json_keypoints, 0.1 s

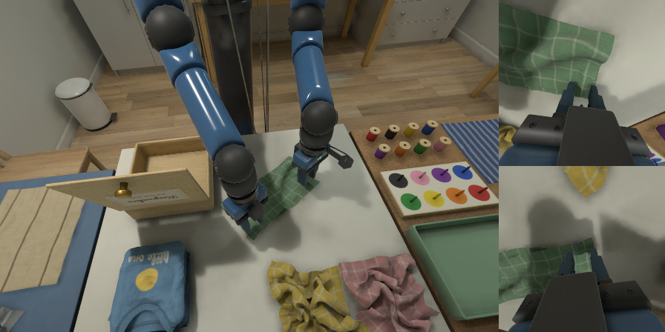R 595 -11 32, 16 11 -98, 56 -83 0, 32. L 475 167 30, 5 3 -100, -56 83 0, 29. Base. Camera 826 -25 609, -58 4 -81, 12 99 -4
{"right": {"points": [576.4, -23.8, 150.0, 580.4, 10.5, 32.2, 609.7, -32.6, 32.2]}, "left": {"points": [469.7, 163.5, 149.4, 461.6, 187.5, 29.6, 489.2, 146.9, 29.6]}, "base": [0.0, 0.0, 0.000]}

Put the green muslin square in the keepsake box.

{"right": {"points": [560.9, -26.8, 173.7, 565.1, 7.5, 55.8, 594.3, -35.6, 55.8]}, "left": {"points": [477.6, 165.6, 171.1, 469.6, 189.8, 51.3, 497.1, 149.1, 51.3]}, "base": [0.0, 0.2, 0.000]}
